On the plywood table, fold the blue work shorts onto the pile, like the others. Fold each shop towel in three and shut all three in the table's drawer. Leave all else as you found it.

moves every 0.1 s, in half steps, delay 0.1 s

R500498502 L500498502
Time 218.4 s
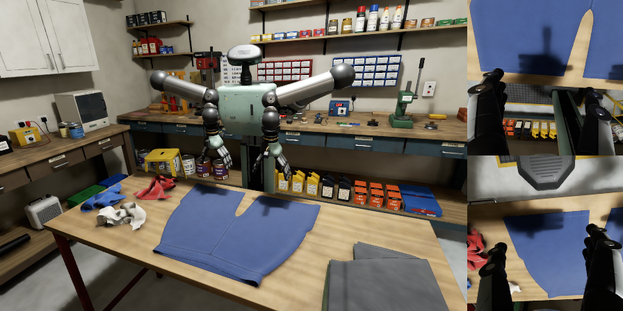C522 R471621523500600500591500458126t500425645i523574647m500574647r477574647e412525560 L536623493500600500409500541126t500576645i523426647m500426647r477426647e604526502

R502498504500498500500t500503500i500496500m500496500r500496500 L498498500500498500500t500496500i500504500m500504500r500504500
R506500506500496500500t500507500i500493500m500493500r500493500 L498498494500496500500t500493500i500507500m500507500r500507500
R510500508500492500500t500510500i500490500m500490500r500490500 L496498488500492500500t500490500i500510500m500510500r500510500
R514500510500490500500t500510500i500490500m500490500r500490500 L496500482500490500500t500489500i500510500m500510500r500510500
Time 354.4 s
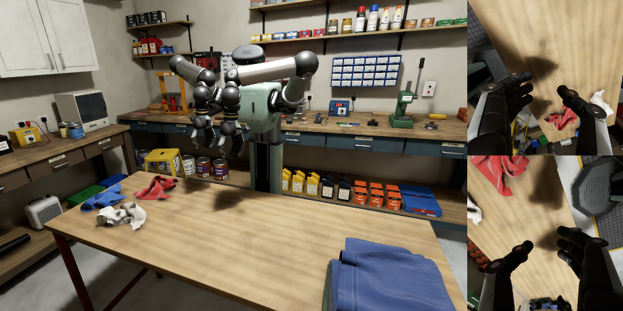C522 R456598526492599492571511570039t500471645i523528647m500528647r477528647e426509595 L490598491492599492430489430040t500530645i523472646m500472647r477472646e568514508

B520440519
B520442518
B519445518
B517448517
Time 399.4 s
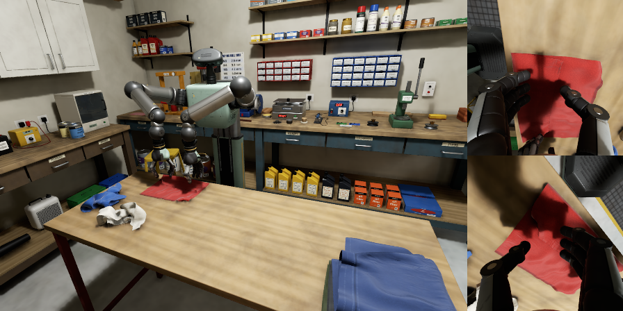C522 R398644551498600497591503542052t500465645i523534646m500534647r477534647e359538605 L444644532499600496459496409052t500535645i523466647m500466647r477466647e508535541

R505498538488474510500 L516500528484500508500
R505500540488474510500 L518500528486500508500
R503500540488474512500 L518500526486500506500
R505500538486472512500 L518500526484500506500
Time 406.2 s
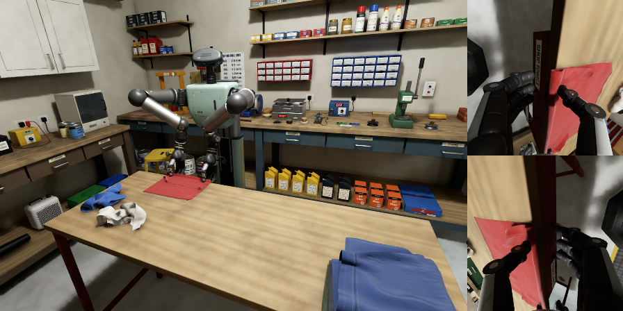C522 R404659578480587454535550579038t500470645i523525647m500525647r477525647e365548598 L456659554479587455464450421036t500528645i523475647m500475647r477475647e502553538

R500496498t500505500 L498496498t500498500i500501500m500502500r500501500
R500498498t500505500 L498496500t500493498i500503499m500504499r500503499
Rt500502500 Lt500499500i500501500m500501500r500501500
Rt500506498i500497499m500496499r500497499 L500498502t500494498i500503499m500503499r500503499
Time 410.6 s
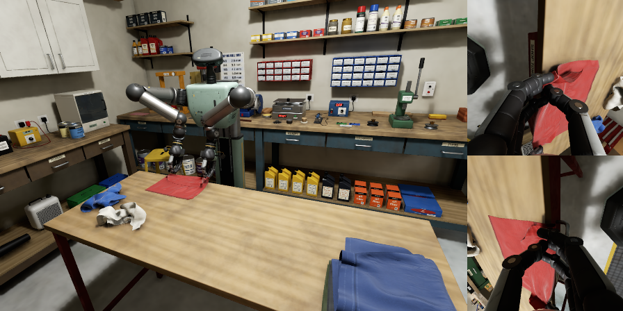C522 R403651576480588457536548580000t500497644i523497645m500509648r477496644e362541602 L455651553480588456463452420000t500506646i523505644m500489649r477501645e506546538

R500488500t500498500i500507501m500495498r500508502 L500488502502500500500
Rt500497500m500496498 L500494502
Rr500506502
Rt500501499i500502501m500495498r500501501
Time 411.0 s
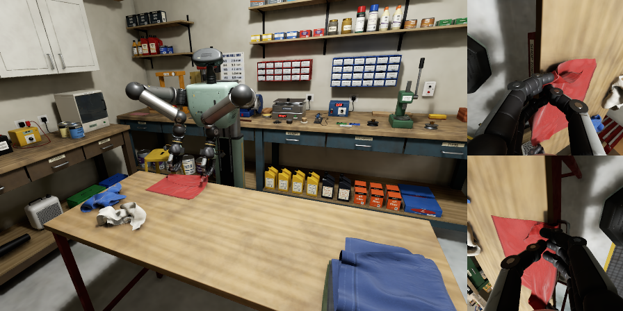C522 R403649576480588457536547580000t500494645i523502646m500508648r477503646e362539603 L455649552480588457463453420000t500506646i523505644m500489649r477501645e508544538

Rt500504498r500499500
Ri500499500
R502498504t500501499i500501500m500498499r500501500
R504498506498500500500t500490501i500512501m500508500r500512501
R506498506496500500500t500476501i500520501m500518500r500520501
R510498508494498502500t500474500i500523500m500523499r500523500
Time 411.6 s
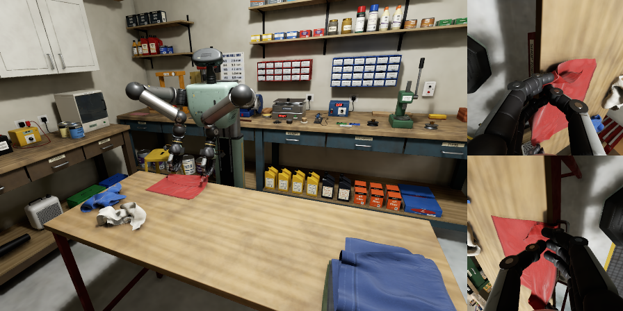C522 R403649576480588457536548580000t500492644i523505646m500509648r477505646e362539603 L455649552481588457463453420000t500506646i523505644m500489649r477501645e508544538

R514498510492498502500t500479500i500518500r500517500e534498481
R516500512492500504500i500514500m500511499r500514500e552492473
R514498514490502504500i500508500e562490471
R512498514490500504500e566490473
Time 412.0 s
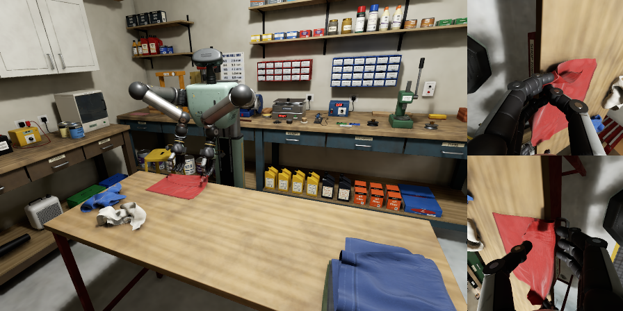C522 R406649578479585452535552578045t500468645i523529647m500531647r477528647e370538598 L455649552481588457463453420000t500506646i523505644m500489649r477501645e508544538

R508500512490500504500e570494475
R506504514488500506500e580502471
R504510514488500506500e594514472
R504514512488500506500e598520474
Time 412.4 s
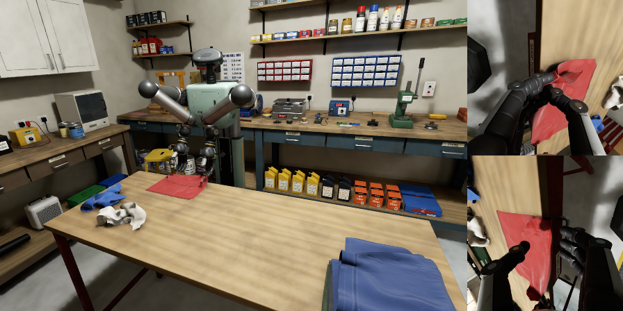C522 R408650580476580446533559573050t500465645i523533647m500533647r477533647e386537592 L455649552481588457463453420000t500506646i523505644m500489649r477501645e508544538

R504514510488502506500e594528478
R502512508488502504500e578534485
R500512502492500504500
R498510498496500502500
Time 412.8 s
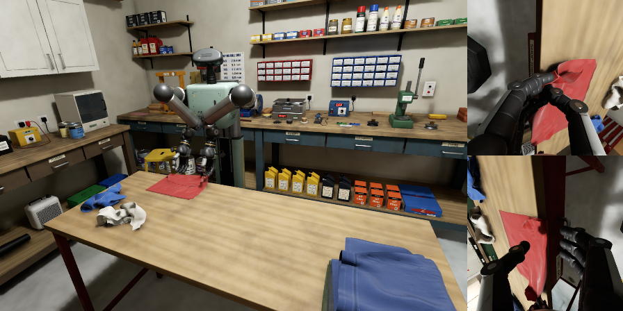C522 R408652582473574439531567568050t500465645i523533647m500533647r477533647e406542588 L456649552480588457463453420000t500506646i523505644m500489649r477501645e508544538

R496510494496500500500
R494510492
R494510490498500502500
R492508490498500502500
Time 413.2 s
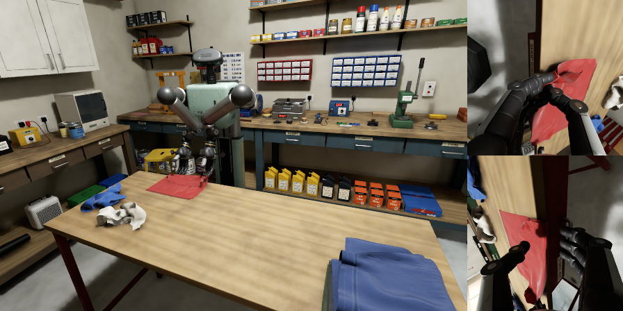C522 R408655580472572437530569566050t500465645i523533647m500533647r477533647e408546587 L455649552480588457463453420000t500506646i523505644m500489649r477501645e508544538

R494508490
R494508490498500500500
R496506492
R498504496
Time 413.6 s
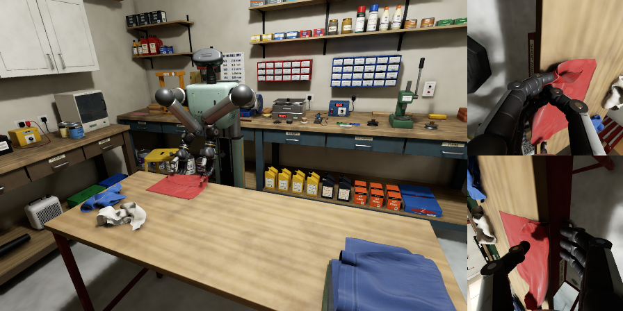C522 R406657577472571436529570565050t500465645i523533647m500533647r477533647e406547587 L455649552480588457463453420000t500506646i523505644m500489649r477501645e508544538

R498502500
hold
hold
hold
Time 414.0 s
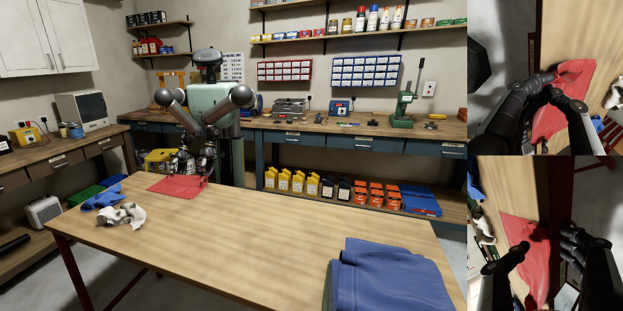C522 R406658576472571436529570565050t500465645i523533647m500533647r477533647e405548587 L455649552480588457463453420000t500506646i523505644m500489649r477501645e508544538

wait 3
R500498504
hold
hold
R498500502498500502500t500502500i500498500m500499500r500498500
R498500500498502502500t500505500i500495500m500495500r500495500
Ri500495500r500494500
Rt500506500i500495500m500495500r500494500
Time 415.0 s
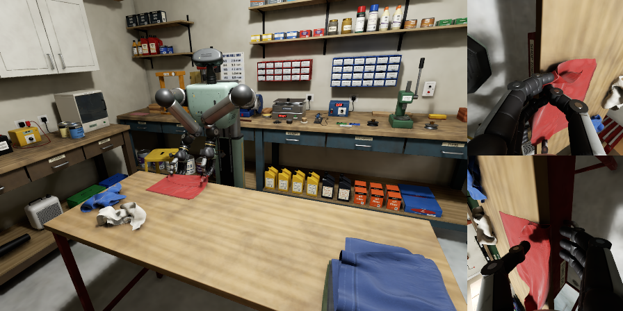C522 R406658576471571436529571564047t500466645i523531647m500532647r477531647e406548587 L455649552480588457463453420000t500506646i523505644m500489649r477501645e508544538

Rt500506500i500494500m500495500r500494500
Rt500506500m500495500
Rt500503499i500498499m500499499r500498499
Rt500506498i500497499m500497499r500496499
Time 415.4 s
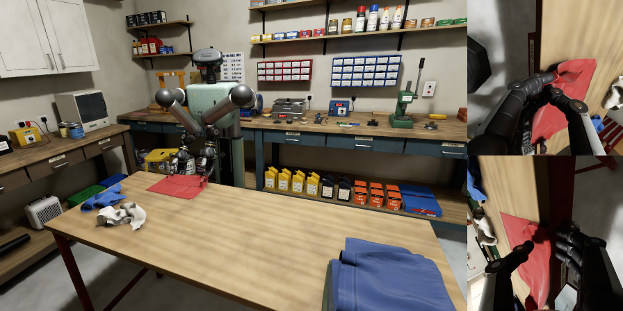C522 R406658576470571436529571564035t500473645i523525647m500525647r477524647e406548587 L455649552480588457463453420000t500506646i523505644m500489649r477501645e508544538

Rt500501500i500499500m500499500r500499500
Rt500504499i500498500m500498500r500498500
Rt500500501i500500501m500500501
Rt500503500i500496500m500497500r500496500
Rt500503500i500496500m500496500
Rt500503500i500496500m500495500
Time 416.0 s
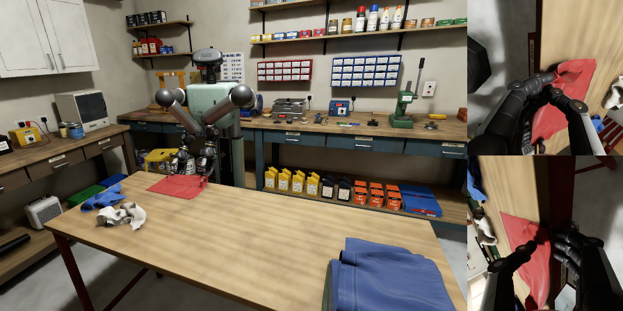C522 R406658576470570436529571564027t500477645i523521647m500522646r477520646e406548587 L455649552480588457463453420000t500506646i523505644m500489649r477501645e508544538

Ri500499500m500499500r500499500
Rt500505498i500497499m500498499r500497499
Rt500499500i500499500m500501500r500501500
Rt500502500i500498500m500499500r500499500
Rt500499502i500500501m500500501
Rt500503501i500497500m500496500r500497500
Rm500496500
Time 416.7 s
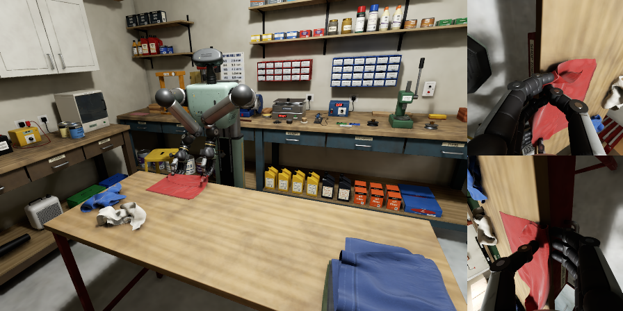C522 R406658576470570436529571564020t500481645i523517647m500519646r477517646e406548587 L455649552480588457463453420000t500506646i523505644m500489649r477501645e508544538

Rt500502499i500498499m500499500r500499500
Rt500506498i500496499m500498499r500497499
Rt500509497i500495499m500496499r500496499
Rt500509497i500495499r500495499
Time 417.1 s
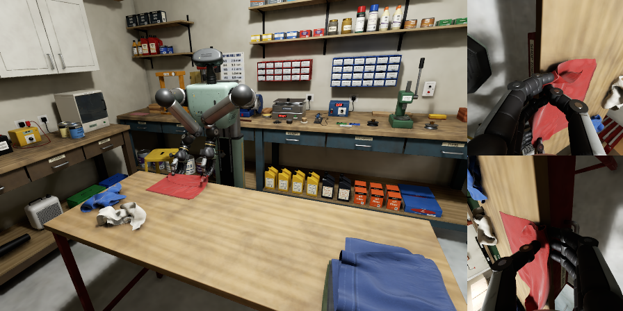C522 R406658576470570436529571564013t500485644i523514646m500516646r477515646e406548587 L455649552480588457463453420000t500506646i523505644m500489649r477501645e508544538

Rm500496499
Rt500506498i500497500m500495499
Rr500498499
Rt500506498m500494498
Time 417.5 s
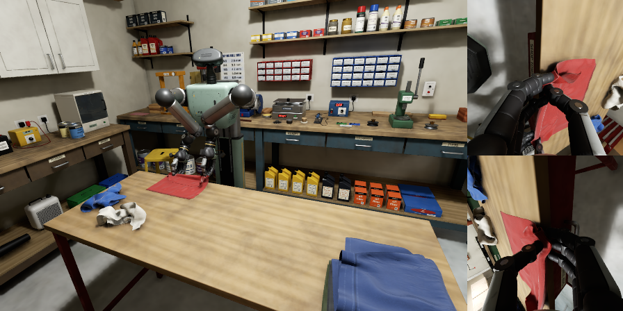C522 R406658576470570435529571564010t500488643i523509646m500516647r477511645e406548587 L455649552480588457463453420000t500506646i523505644m500489649r477501645e508544538

Ri500498499r500498500
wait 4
R496492504506500498500
R496484502512500494500
R498478500514500492500m500494498
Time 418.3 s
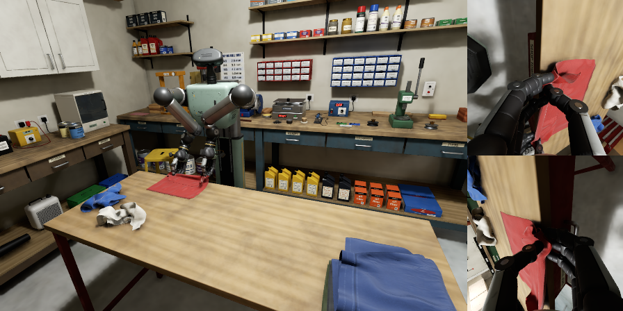C522 R405657576471573438530569566008t500490643i523508645m500515646r477509645e404547587 L456649552480588457463453420000t500506646i523505644m500489649r477501645e508544538

R500478500514500494500r500499500
R500478500514498494500t500504499m500494499
R500478500514498492500i500499500e413470535
R500476500514500492500r500498499e415480537
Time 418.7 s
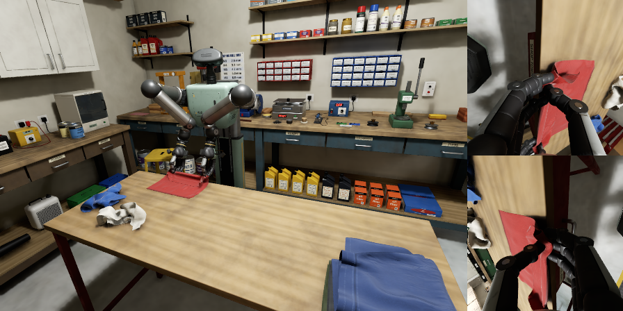C522 R405652575475580446533560573005t500492642i523508645m500515647r477509646e388536592 L455649552480588457463453420000t500506646i523505644m500489649r477501645e508544538

R500478500512500494500t500504499e427488533
R500486502508498496500i500499500m500493498
hold
Ri500499500r500498500
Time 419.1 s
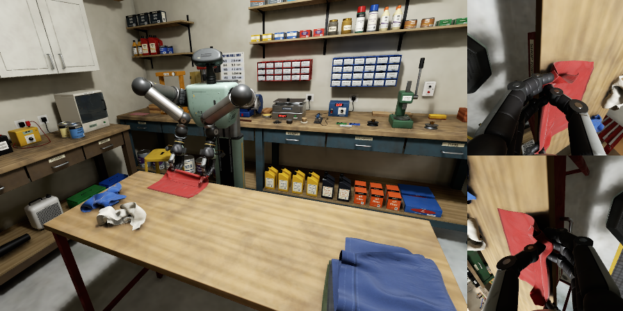C522 R405649575479585452535553578005t500492643i523507645m500515647r477509645e374533598 L455649552481588457463453420000t500506646i523505644m500489649r477501645e508544538

hold
Ri500499500
R500494500502502498500t500505498 L500494500502498500500
R498490496504506496500r500498499 L498486498506494500500
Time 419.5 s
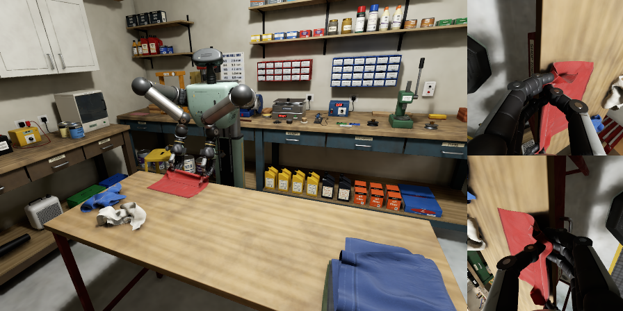C522 R405649575479585452535553578005t500492643i523507645m500515647r477508645e373533598 L455649552481588458463453420000t500506646i523505644m500489649r477501645e508544538

R496484492506508494500m500492497 L496478494508490500500
R494478492508510490500i500498499 L496472492510488500500
R494472490510510488500 L496466490514486500500
R492472488512512488500i500499500 L496464488516486500500
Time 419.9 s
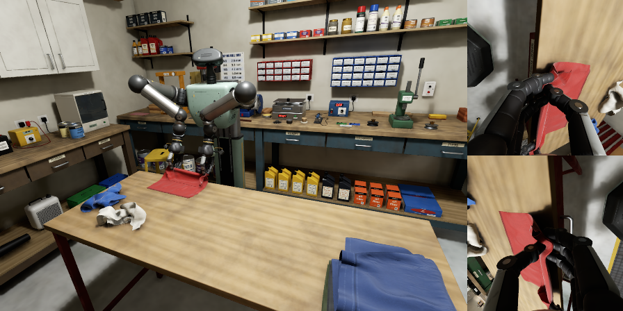C522 R404646574481589458543546578005t500492643i523506645m500515647r477508645e368530603 L455645551483591462470459414000t500506646i523505644m500489649r477501645e512541539

R492474484514512488500 L494468486516484500500e528478508
R492480480516510488500 L492474484516484498500
R490482478518510488500 L490480480516486496500
R486484476518510488500 L488482474518488496500
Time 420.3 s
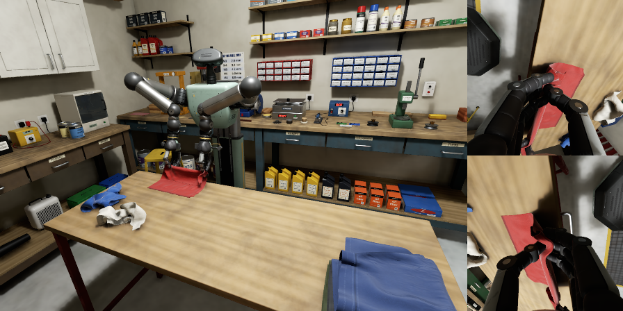C522 R402641570486594469553533578005t500492643i523506645m500515647r477508645e359527610 L453638547488595472480470407000t500506646i523505644m500489649r477501645e519536540

R486486472518508490500 L486484472518488496500
R488488470518508490500 L486486470518488494500
R488490470518508490500 L486490470518488494500
R486494470518508490500 L485492468518488494500
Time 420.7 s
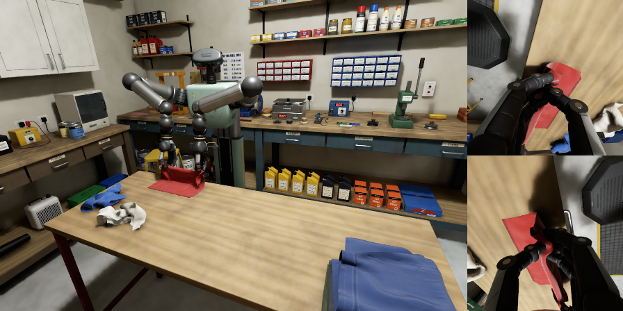C522 R400638564492598483560518578005t500492643i523506645m500515647r477508645e356527613 L450636541494599485488484402000t500506646i523505644m500489649r477501645e520535540

R484498472518508490500 L485496468516492494500
R486500470516506492500e514508484 L483500468516494494500
R486504470516504494500 L483504468516496494500
R486506470516504494500 L485508468516496494500
